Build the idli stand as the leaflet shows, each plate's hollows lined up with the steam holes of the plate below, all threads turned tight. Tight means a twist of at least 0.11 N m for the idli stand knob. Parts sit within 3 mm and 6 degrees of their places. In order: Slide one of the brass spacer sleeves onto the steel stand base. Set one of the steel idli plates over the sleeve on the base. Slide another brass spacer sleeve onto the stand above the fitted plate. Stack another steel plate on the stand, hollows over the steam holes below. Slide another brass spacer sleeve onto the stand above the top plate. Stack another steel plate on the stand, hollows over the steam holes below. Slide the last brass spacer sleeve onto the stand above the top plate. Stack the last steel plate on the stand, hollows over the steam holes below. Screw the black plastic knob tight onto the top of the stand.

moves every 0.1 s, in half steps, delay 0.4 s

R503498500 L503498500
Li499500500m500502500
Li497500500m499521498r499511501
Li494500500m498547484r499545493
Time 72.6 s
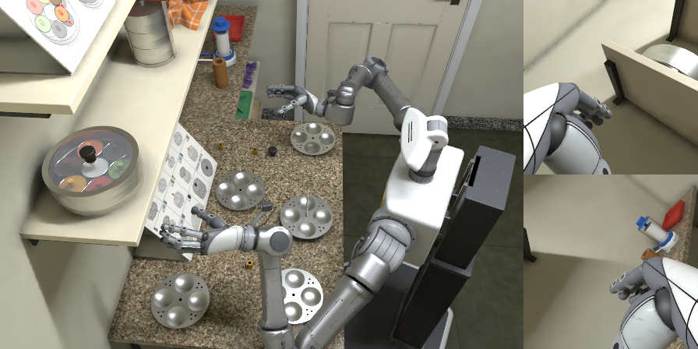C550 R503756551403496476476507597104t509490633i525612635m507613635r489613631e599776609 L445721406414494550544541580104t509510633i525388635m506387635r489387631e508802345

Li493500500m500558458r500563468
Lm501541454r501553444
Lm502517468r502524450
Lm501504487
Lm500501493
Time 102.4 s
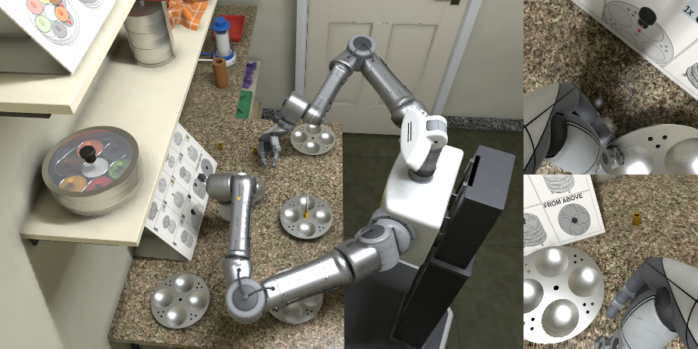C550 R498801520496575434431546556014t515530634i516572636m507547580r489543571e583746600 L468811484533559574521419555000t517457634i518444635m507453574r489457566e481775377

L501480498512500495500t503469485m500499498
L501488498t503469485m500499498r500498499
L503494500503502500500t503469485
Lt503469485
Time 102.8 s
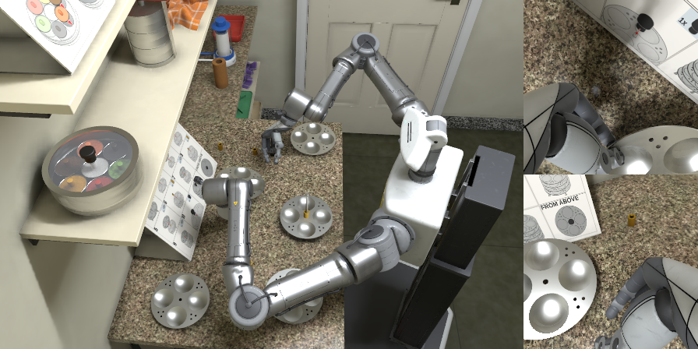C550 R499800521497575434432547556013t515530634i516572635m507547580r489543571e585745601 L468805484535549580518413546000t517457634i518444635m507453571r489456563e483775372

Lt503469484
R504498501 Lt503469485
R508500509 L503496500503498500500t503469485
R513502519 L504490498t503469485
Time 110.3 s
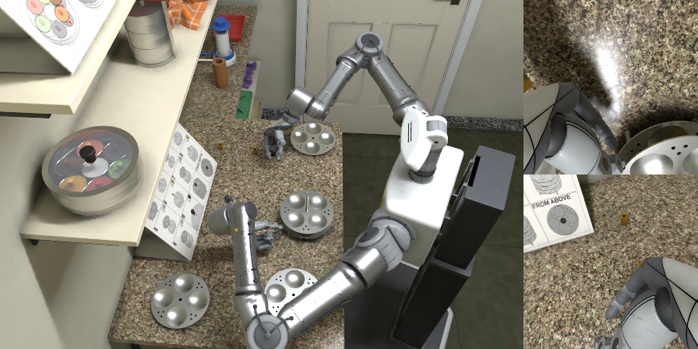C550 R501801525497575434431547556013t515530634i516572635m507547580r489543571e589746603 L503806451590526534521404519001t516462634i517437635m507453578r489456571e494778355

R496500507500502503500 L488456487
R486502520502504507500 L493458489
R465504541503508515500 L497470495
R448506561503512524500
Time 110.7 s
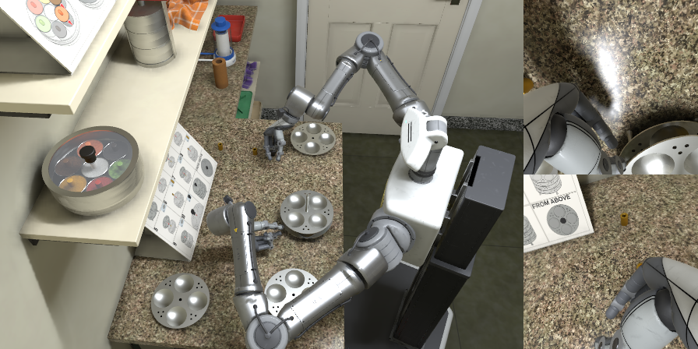C550 R501801525497575434432547556014t515530634i516572635m507547580r489543571e589746603 L502805450591526533521404519004t516464634i517435635m507453580r489456571e494777355

R438508573505516528500e511532512
R434508575507516529500
R432508574508514531500
R431510573508514531500
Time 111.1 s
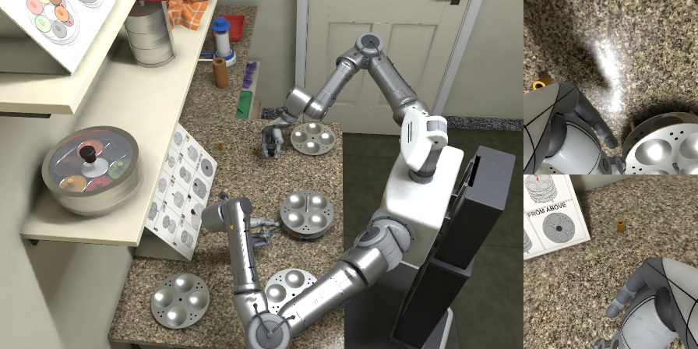C550 R497801529491575435431542558017t515527634i516573635m507547580r489543571e590748604 L500797448590527533521404519004t516464634i517435635m507453580r489456571e494773354

R431510573508514531500
R432510568508514531500
R435514558507512529500e484560500
R442518547506508524500
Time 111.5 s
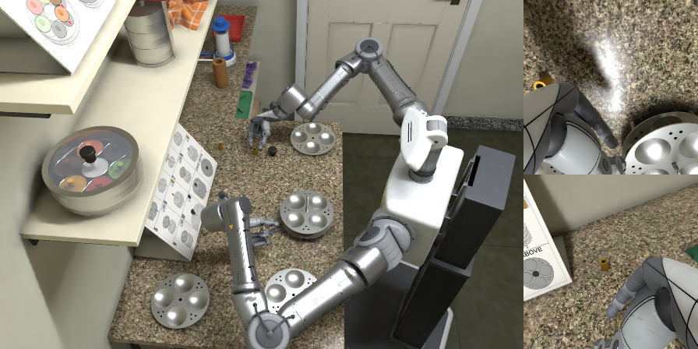C550 R482803545470574440430526567017t515527634i516573635m507547580r489543571e591755606 L500797448590526533521404519004t516464634i517435635m507453580r489456571e494773354

R453522531506506518500
R463524516502506513500
R478514505501504508500
hold
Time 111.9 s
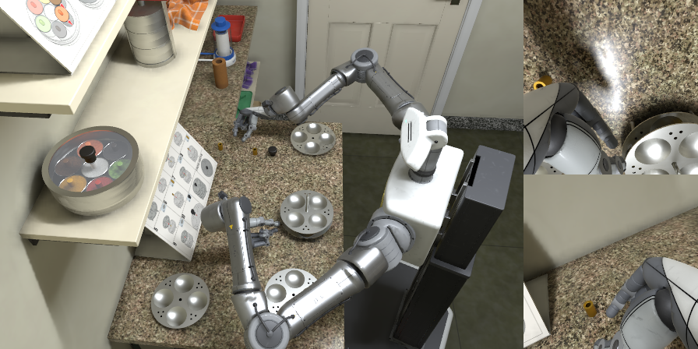C550 R467805559451570448433508574017t515527634i516573635m507547580r489543571e589766606 L500797448591526533521404519004t516464634i517435635m507453580r489456571e494773354

hold
hold
R491506489
R478516479
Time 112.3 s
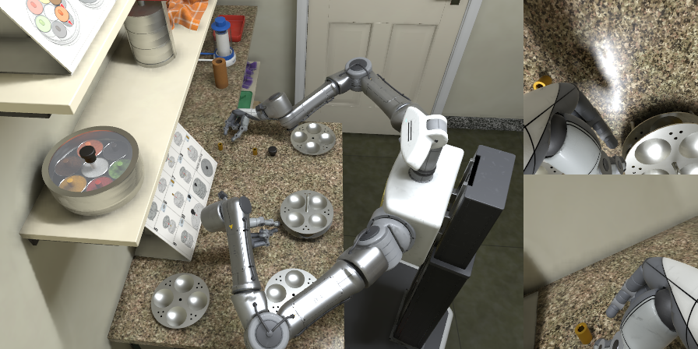C550 R458810564444566451435501576017t515527634i516573635m507547580r489543571e586774605 L500797448591526533521404519004t516464634i517435635m507453580r489456571e494773354

R472522474
R472520474
R477516478
R483512483e478510486
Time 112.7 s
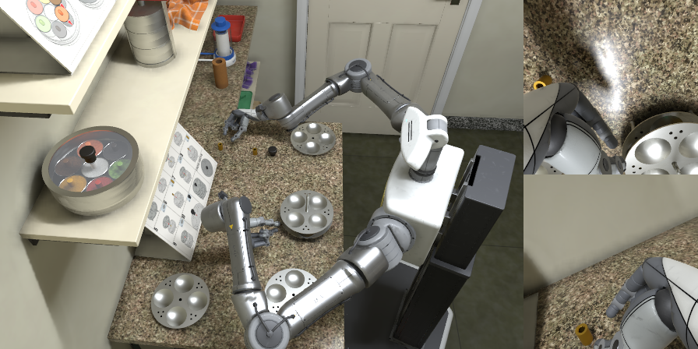C550 R458810563443566451435500576017t515527634i516573635m507547580r489543571e585776604 L500797448591526533521404519004t516464634i517435635m507453580r489456571e494773354

R492506491
hold
hold
hold
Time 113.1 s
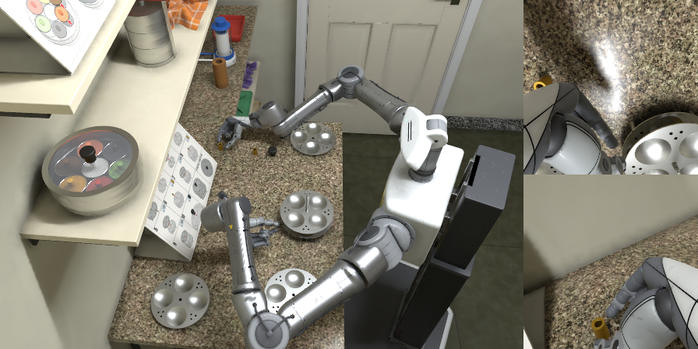C550 R452814558443566451435500576017t515527634i516573635m507547580r489543571e578780600 L500797448591526533521404519004t516464634i517435635m507453580r489456571e494773354

Rt500501500i500499500
Rt501504500i500496500
Ri500496500
Rt501504500i500495500
Rt500503500i500495500
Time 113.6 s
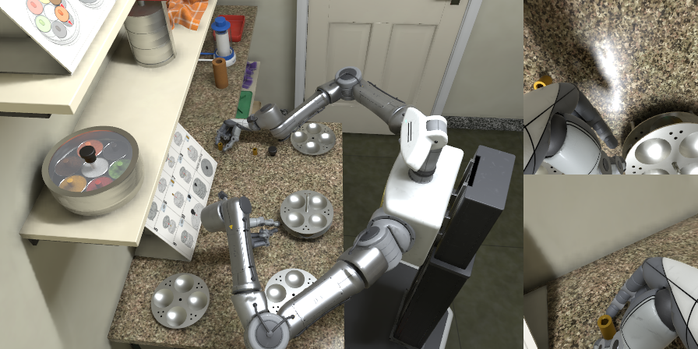C550 R450816557443566451435500576017t515527634i516573635m507547580r489543571e576780599 L500797448591526533521404519004t516464634i517435635m507453580r489456571e494773354

Ri500495500
Rt500503500i500495500
Ri501495500
Rt500501501i500499500
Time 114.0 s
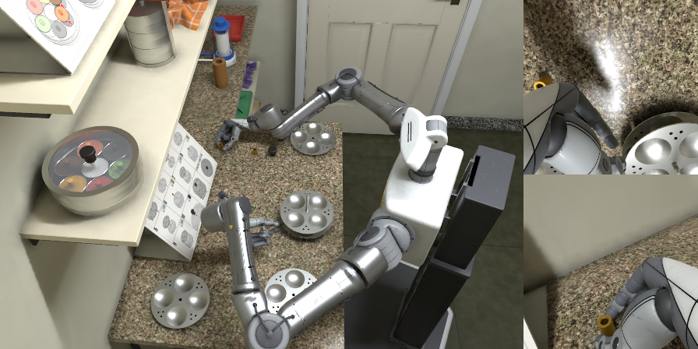C550 R450816557443566451435500576011t515531634i516569635m507547580r489543571e576780599 L500797448591526533521404519004t516464634i517435635m507453580r489456571e494773354

Rt500504499i501495498
Rt501510497i502490496m500500497r500500497
Rt501514495i502486495
R503496500t501513496m500500497r500500497
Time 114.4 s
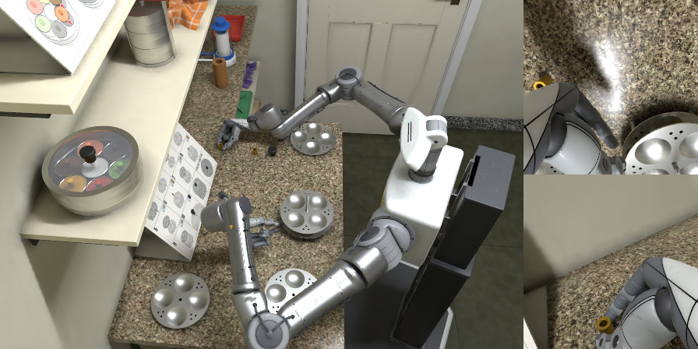C550 R450816557443566451435500576007t516533634i517564636m507547580r489543571e576780599 L500797448591526533521404519004t516464634i517435635m507453580r489456571e494773354

R505484497500498500500t501513496m500500497r500500497
R511470491500494500500t501513496m500500497r500500497
R520458480500488500500t501513496m500500497r500500497
R529452469500484500500t501513496m500500497r500501497
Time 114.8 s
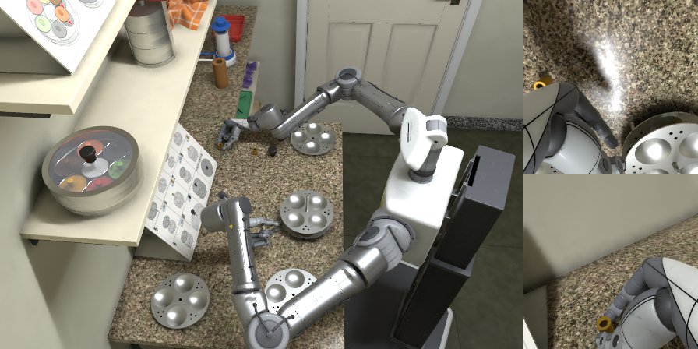C550 R450816557443566451435500576004t516535634i517563635m507548577r489543569e576780599 L500797448591526533521404519004t516464634i517435635m507453580r489456571e494773354

R539448457500478500500t501513496m500500497r500501497e517454511
R547446448500472500500t501513496m500500497r500501497e521446512
R553444440500466500500t501513496m500500497e525446513
R557444436500464500500t501513496m500500497r500501498e523442509
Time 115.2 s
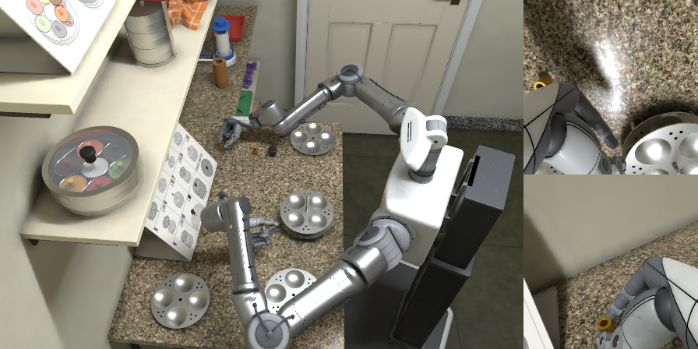C550 R453810554446566448431500572004t516535634i517563635m507548574r489544565e578777600 L500797448591526533521404519004t516464634i517435635m507453580r489456571e494773354

R561446431500464500500t501513496m500501497e523436507
R562450429500464500500t501513496r500502499
R563450428500462500500t501513496
R563452428498462499500t501513496
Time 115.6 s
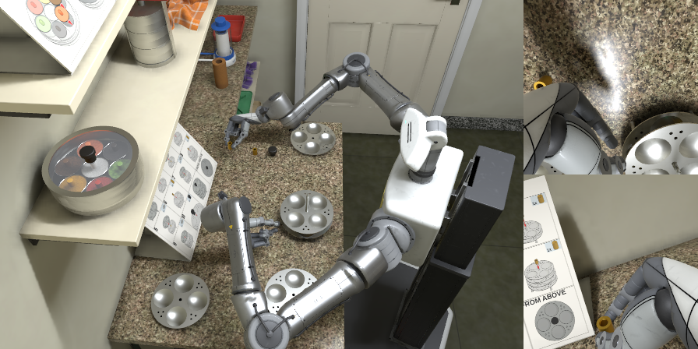C550 R463799542457566438418500557004t516535634i517563635m507548570r489545562e582767603 L500797448591526533521404519004t516464634i517435635m507453580r489456571e494773354

R563454428498462499500t501513496
R565456426500464500500t501513496e507426485
R566458425500462500500t501513496e506422481
R566460425500462500500t501513496e502422476
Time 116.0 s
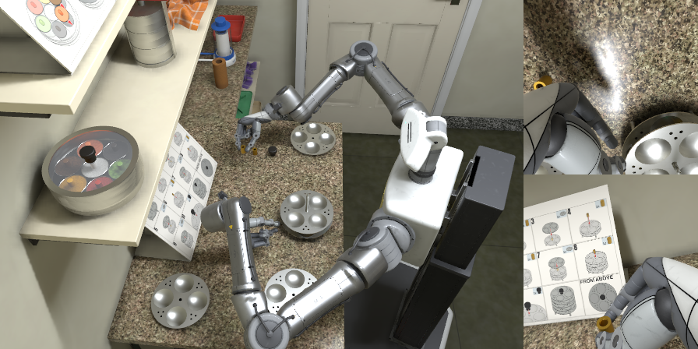C550 R476789527474566430406499534005t516535634i517563635m507549568r489547560e587755604 L500797448591526533521404519004t516464634i517435635m507453580r489456571e494773354

R566462425500464500500t501513496e498434475
R567464423501464498500t501513496e492448475
R569466422501462498500t501513496
R570468420500462500500t501513496
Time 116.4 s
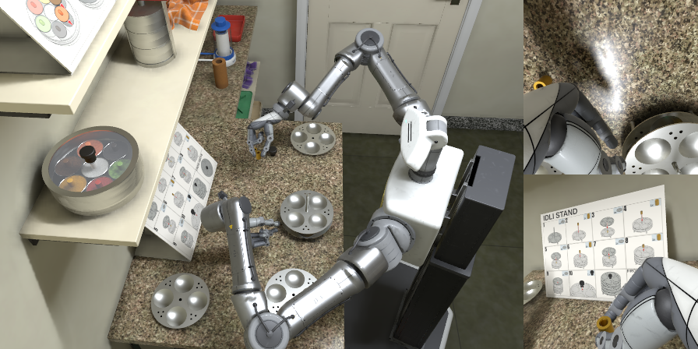C550 R489781511493566425400500509005t516535634i517563635m507549568r489547560e589741602 L500797448591526533521404519004t516464634i517435635m507453580r489456571e494773354

R570472420500464500500t501513496
R570476420500464500500t501513496
R567484423500464500500t501513496e456520487
R563492428498466499500t501513496e453520484
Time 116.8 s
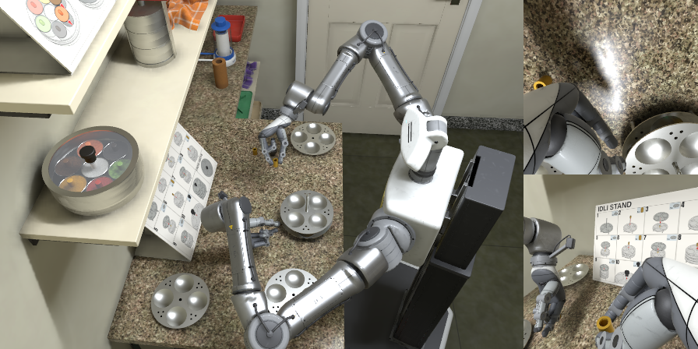C550 R503773496512566426401500483005t516535634i517563635m507549568r489547560e588731597 L500797448591526533521404519004t516464634i517435635m507453580r489456571e494773354

R554504439498472499500t501513496
R544516451500478500500t501513496
R530526468500486500500t501513496
R520528483498492499500t501513496
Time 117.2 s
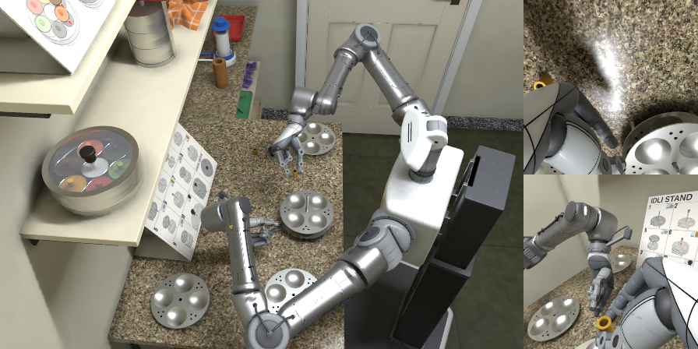C550 R518770480530567432409499459005t516535634i517563635m507549568r489547560e582732595 L500797448591526533521404519004t516464634i517435635m507453580r489456571e494773354

R510518495498496499500t501513496
Rt501513496
R503500500t501513496
Rt501513496
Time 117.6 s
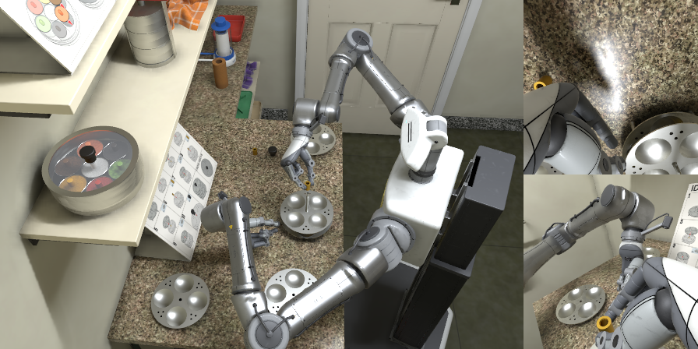C550 R525773471539567436415500448005t516535634i517563635m507549568r489547560e575735592 L500797448591526533521404519004t516464634i517435635m507453580r489456571e494773354

R503500500t501513496
R500504503t501513496
R497512503t501513496
R500514503t501513496
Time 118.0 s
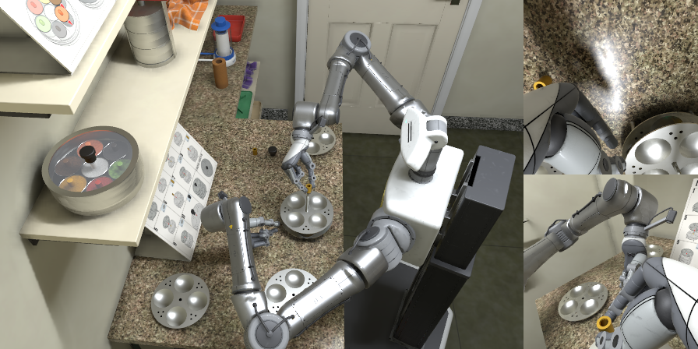C550 R526775471540566437416500446005t516535634i517563635m507549568r489547560e574737592 L500797448591526533521404519004t516464634i517435635m507453580r489456571e494773354

R502514501t501513496
R503522500t501513496
R503532500t501513496
R504542501t501513496e494510500
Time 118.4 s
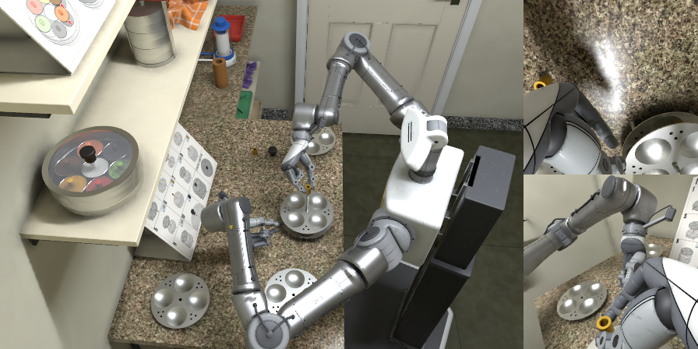C550 R526777471540566437416500446005t516535634i517563635m507549568r489547560e573737592 L500797448591526533521404519004t516464634i517435635m507453580r489456571e494773354

R504550501t501513496e491510498
R503558500t501513496
R502562501t501513496
R504558501t501513496
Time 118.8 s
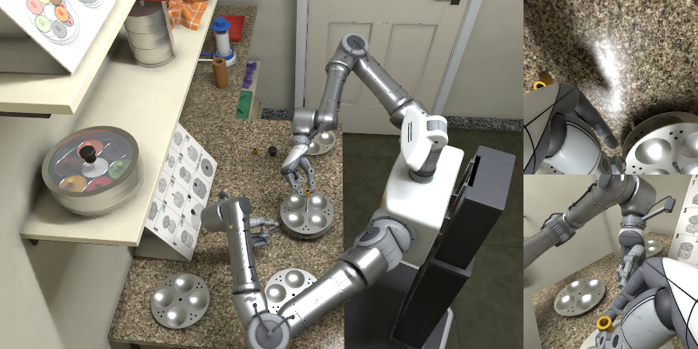C550 R526783471540566437416500446005t516535634i517563635m507549568r489547560e572739592 L500797448591526533521404519004t516464634i517435635m507453580r489456571e494773354

R504548501t501513496
R503538500t501513496e488506492
R503528500t501513496e491506495
R503516500t501513496
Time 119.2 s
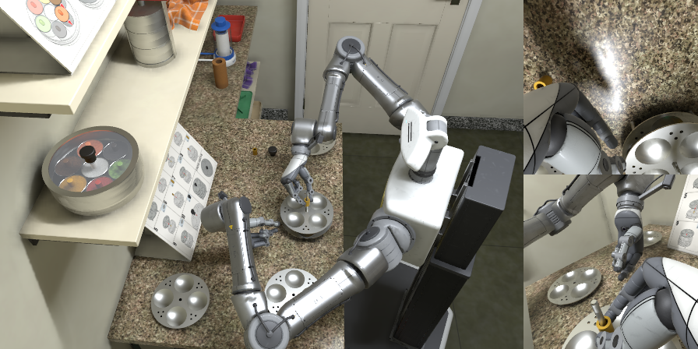C550 R526793471541566437416500446005t516535634i517563635m507549568r489547560e570742591 L500797448591526533521404519004t516464634i517435635m507453580r489456571e494773354

Rt501513496
Rt501513496
Rt501513496
Rt501510497i502490497 Lt500503500i500497500
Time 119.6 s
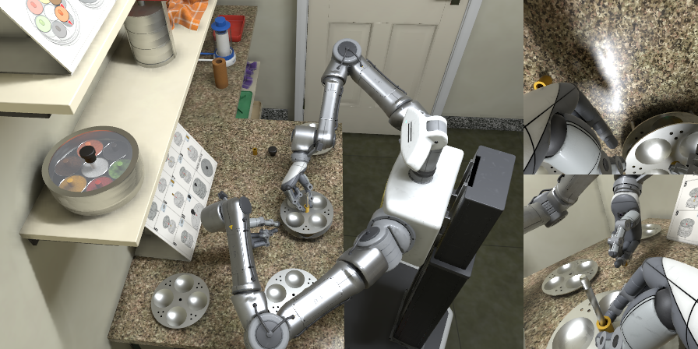C550 R526802471540566437416500446005t516535634i517563635m507549568r489547560e568744590 L500797448591526533521404519004t516464634i517435635m507453580r489456571e494773354

Rt500503499i500497499 Lt499506500i499494500
Rt500499500i500501500
hold
Rt500499500i500501500
Li500499500
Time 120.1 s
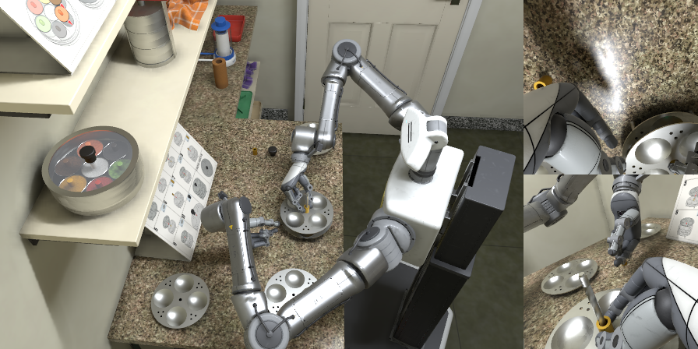C550 R526802471540566437416500446005t516535634i517563635m507549568r489547560e568744590 L500797448591526533521404519006t516465634i517434635m507453580r489456571e494773354

Rt500497500i500503500
hold
Ri500503500m500500501r500499501
Ri499503500m500499505r500498505
R502498501i499503500m500497506r500497507
R495488512502502501500m500499505r500498507 L500498506499500502500
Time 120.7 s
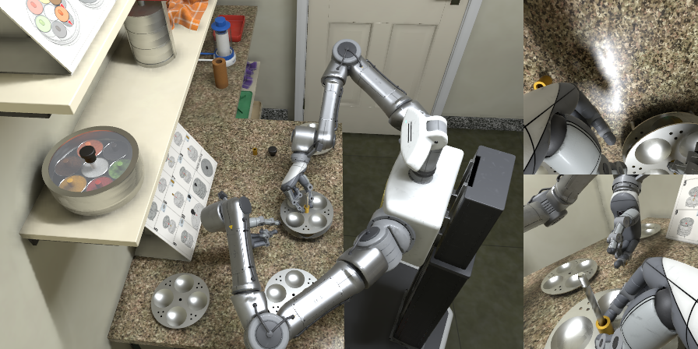C550 R525802471540566437416500446008t516533634i517565635m507549568r489547560e568744591 L500797448591526533521404519013t515470634i516429635m507453580r489456571e494773354

R487478525503506500500m500498505r500499506 L500498513497502503500
R477476543507512498500 L499498526498502506500
R469480558510516498500m499499504 L500498537498502509500
R465484572514522496500r500500501e540470515 L500498550497504510500
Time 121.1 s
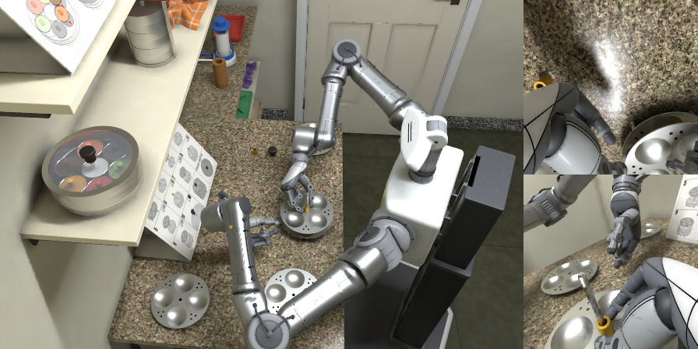C550 R525802471540566437416500446012t515531634i517569635m507548571r489545563e568744591 L500797448591526533521404519013t515470634i516429635m507453580r489456571e494773354

R462488583516528493500e544462513 L502498559497504510500
R462494586518532491500m500501502e542460509 L504496564497504513500
R466498584518532491500e537466505 L508498565498506514500
R473500582517532489500e533470504 L511496564500506516500
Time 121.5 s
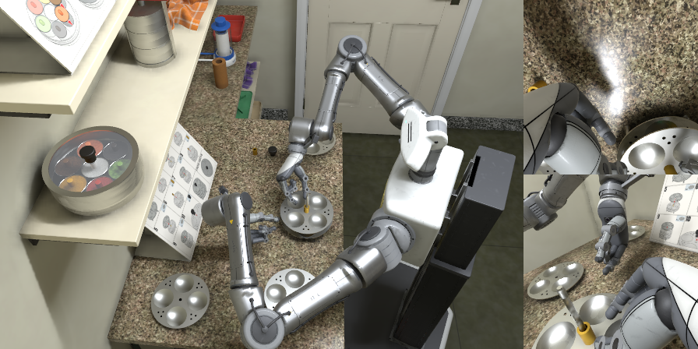C550 R520799479536568436412503453012t515530634i516571635m507545577r489544571e574742594 L499798452590530532525405520013t515470634i516429635m507453580r489456571e491774359

R477502583519532487500m500501501e531472503 L514498564500506516500e473482563
R481502581517532486500e527474502 L515498565500504516500e477476562
R485502579516532487500e526478501 L520498564500504516500
R489504578514532486500 L522498563501506517500
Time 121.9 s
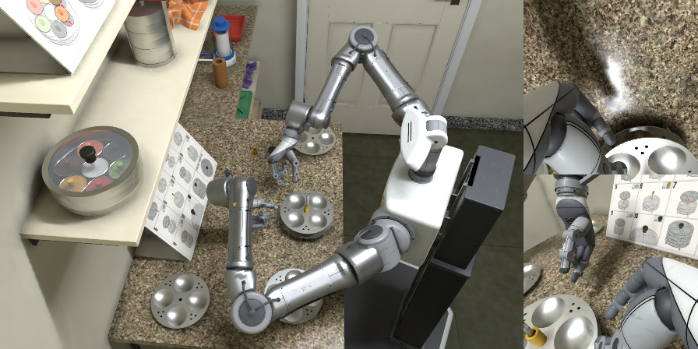C550 R512797496527573438404513473012t515530634i516571636m507546579r489543571e583734596 L499798465588538527534408521013t515470634i516429635m507453580r489456571e483776372

R494504576514532483500 L525498563503506518500
R496504576513532482500 L527498564504506517500
R501506577513532482500 L528500563504506517500
R505506575511532481500e517484499 L531500563506508515500
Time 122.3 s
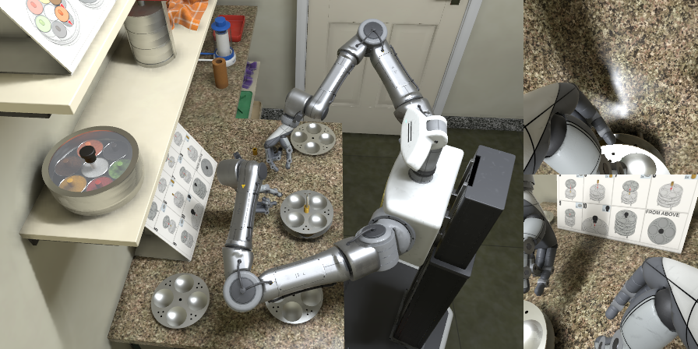C550 R507798514521578441403524498012t515530634i516571636m507547580r489543571e589728597 L502798478585548523544412520013t515470634i516429635m507453580r489456571e478773385

R509506573510530479500 L536500562507508516500
R513504574507530480500 L539498562509508518500
R518506575505530478500 L541500563509508518500
R522504573504532477500 L544500563510508516500
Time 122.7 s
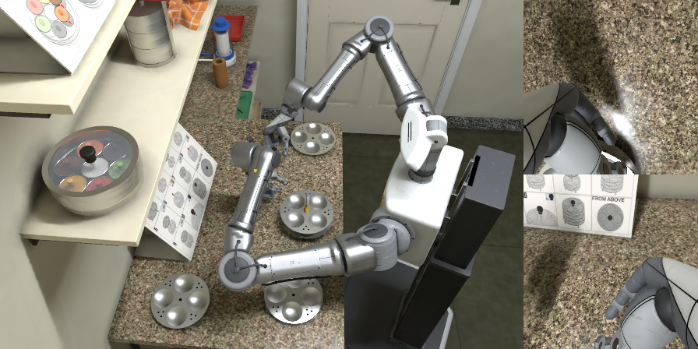C550 R505800530517580443409535522012t515530634i516571636m507547580r489543571e595726597 L506799491579557520555418515013t515470634i516429635m507453580r489456571e475772399

R526504572504532477500e514494502 L545502562511508515500
R532506571501530477500e519494503 L549502560513508516500
R536504572500530479500 L552502560513510516500
R541506572498530477500 L556504561514510514500
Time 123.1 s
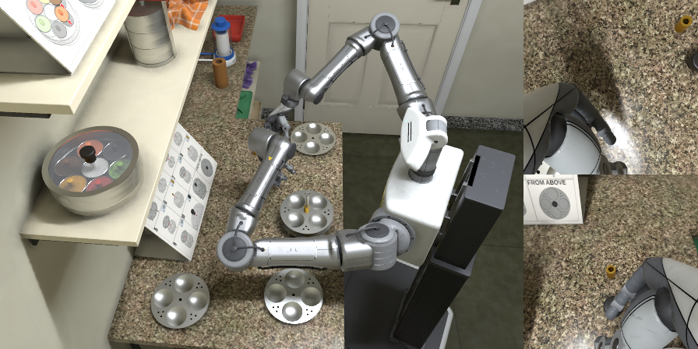C550 R508801546517580443423547543012t515530634i516571635m507547580r489543571e599724598 L513799505573566518565425508013t515470634i516429635m507453580r489456571e474771414

R547504571495530478500 L561504562517510514500
R553506571492530478500 L563506561517512514500
R560506569491530479500 L567506560517512514500
R567506567488530480500e543512511 L572506558518512513500
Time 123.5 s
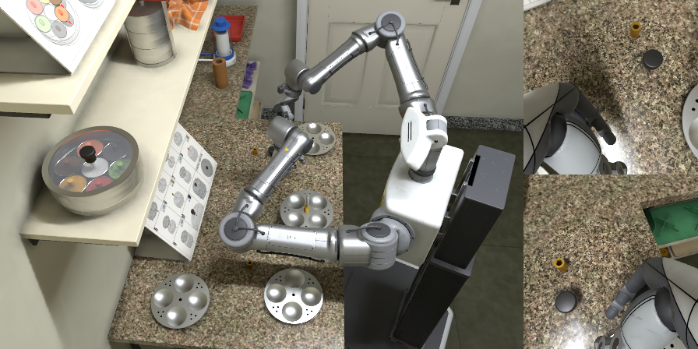C550 R514802561516578439443558558012t515530634i516571635m507547580r489543571e605723599 L523800518567572519574433497013t515470634i516429635m507453580r489456571e475771428

R572506563488528480500e548510509 L574510555519512511500
R571506555489526483500e549512507 L571512549519512508500
R569510545490522487500e549514507 L566514543518510507500
R558514528491516489500 L554518532513508506500
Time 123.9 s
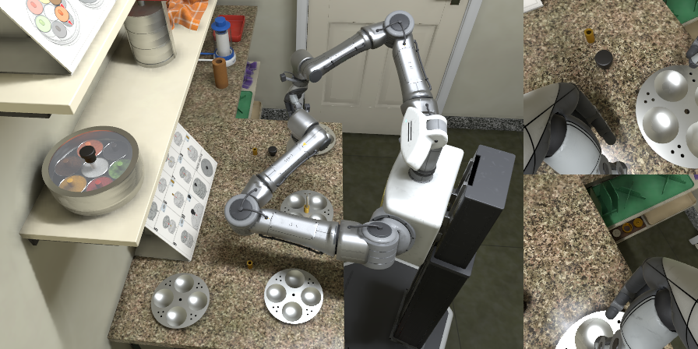C550 R523803574513573433463567565012t515530634i516571636m507547580r489543571e614726602 L534802529561576521579440486013t515470634i516429635m507453580r489456571e479771444

R544516516492512494500 L540522521512506505500
R525512505 L521514510
L507504501
hold
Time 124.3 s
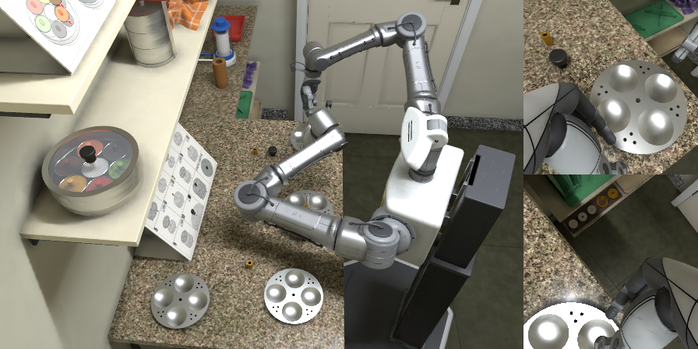C550 R537805587507565424485576564012t515530634i516571635m507547580r489543571e626728604 L548804541558578525581449471013t515470634i516429635m507453580r489456571e485774457

hold
hold
hold
R501496496 L500498497
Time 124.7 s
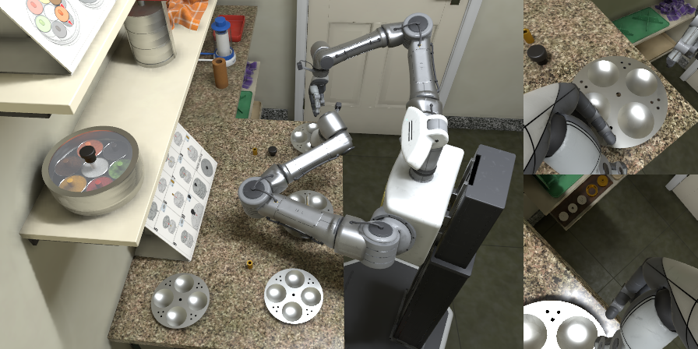C550 R544808590504561421493579561012t515530634i516571636m507547580r489543571e630730604 L555807546556578528581453466013t515470634i516429635m507453580r489456571e487776461

R500496494 L498500496
hold
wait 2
R500498497i500498500 L501514496
R498498496t500503501i500495500 L500528494
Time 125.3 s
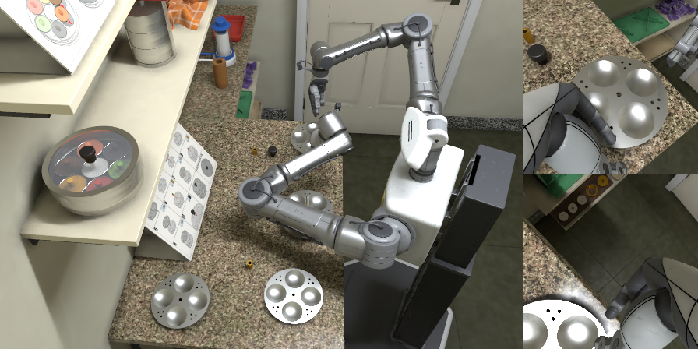C550 R544807590504561421493579561012t515530634i516571635m507547580r489543571e630730604 L555808546556578528581453466013t515470634i516429635m507453580r489456571e487777461

L498532496
Rt500504500 L500524497
R501500493t500504499i500495499 L503516497
R500504487t500502500i500499500
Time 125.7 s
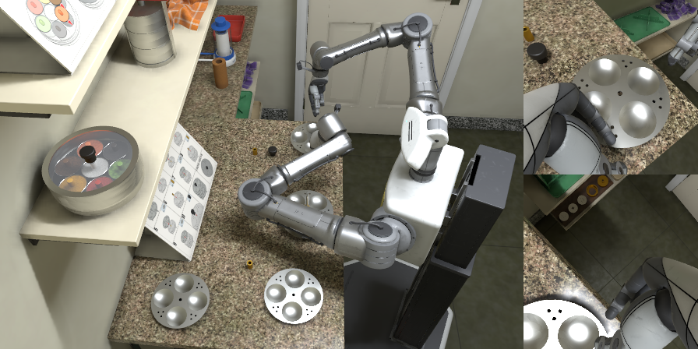C550 R544807590504561421493579561012t515530634i516570636m507547580r489543571e630730604 L555810545556578528581453466013t515470634i516429635m507453580r489456571e487777460

R498512477i500501500 Li499497501
R496518468
R496518465i500501500 Li499497501
R496516468 Li500496501
